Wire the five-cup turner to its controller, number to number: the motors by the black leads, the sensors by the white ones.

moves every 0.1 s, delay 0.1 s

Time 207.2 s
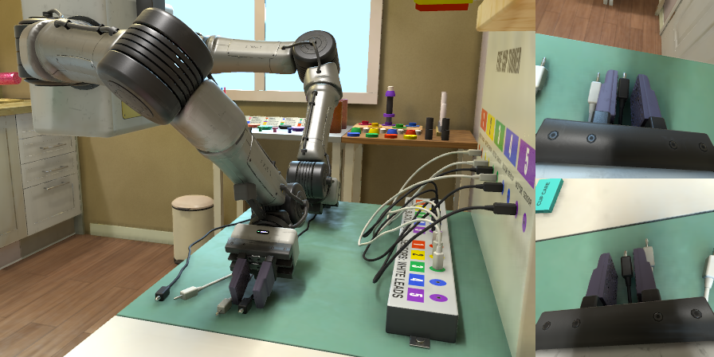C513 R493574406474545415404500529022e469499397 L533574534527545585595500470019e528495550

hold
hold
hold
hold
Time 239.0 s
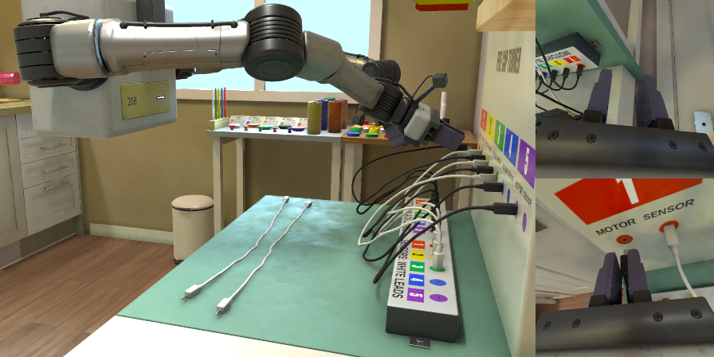C513 R601537511588544483471520406011e502490468 L583545552528589464578500562030e520490631

R504500498499500500500
R508500497
R509500497
R507500498
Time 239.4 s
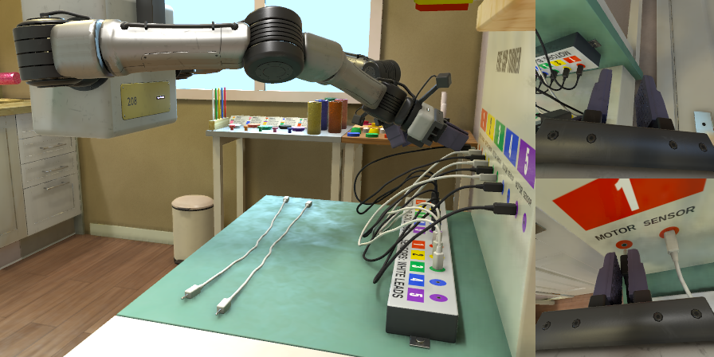C513 R603537510588544482471519406011e503490469 L583545552528589464578500562030e520490631

R506500498
R506499497
R508498496500500499500
R511497494499501498500
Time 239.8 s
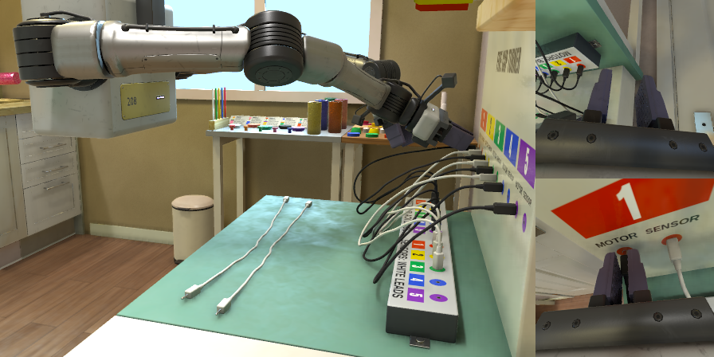C513 R605537510588545483471520406011e503492471 L583545552528589464578500562030e520490631

R513495492499501497500
R512494492499501497500
R506496495499501498500
R502498498500501500500
